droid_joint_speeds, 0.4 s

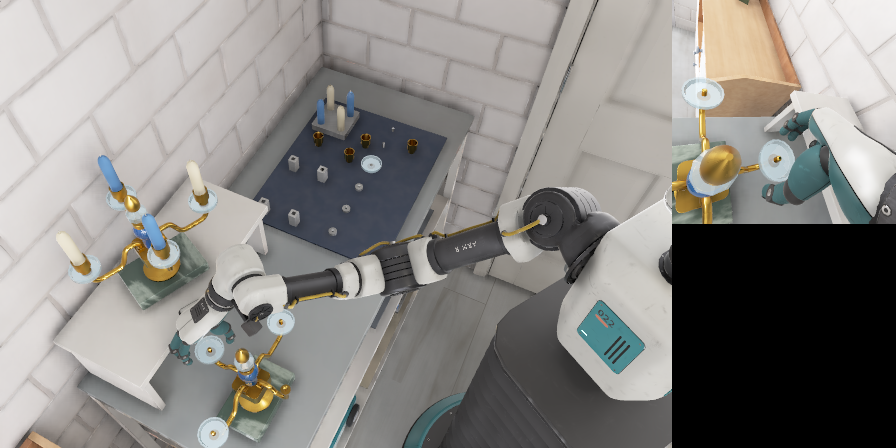R joints 33 29 81 27 -78 2, 579 -434 191, 0 3 -100, 99 -11 0, 72, tips 15 3 124, 24 90 126, 6 90 125, -10 41 64, -22 40 58. Torso joints 458. Base. Camera 597 100 1272, -29 -50 -82, -86 52 -1

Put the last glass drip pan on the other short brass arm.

[0.01, 0.26, 0.36, 0.34, -0.37, -0.04, 0.25, 0.000, 0.000, 0.000, 0.000, 0.000, 0.000, 0.000, 0.000, 0.000, 0.000, -0.003, 0.002, 0.002, 0.000, 0.003, 0.000, 0.000, 0.000, 0.000]
